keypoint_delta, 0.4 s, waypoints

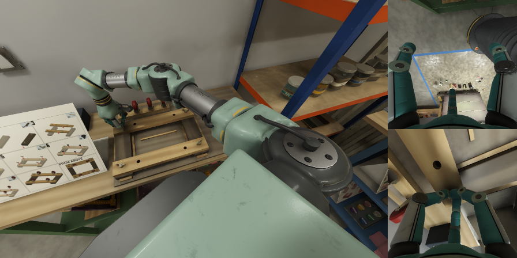R -350 525 427, -1 100 0, -55 0 -84, 6, tips 0 -15 145, 9 -3 141, 5 7 138. L -507 318 -106, 0 100 0, 74 0 68, 142, tips 0 82 147, 71 -41 147, -71 -41 147. Base. Head -42 52. Camera 599, 0 79 61, 100 0 0

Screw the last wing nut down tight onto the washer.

R500500497498501495505501504t500511494i488497492m504493494 L500500500 B500500500
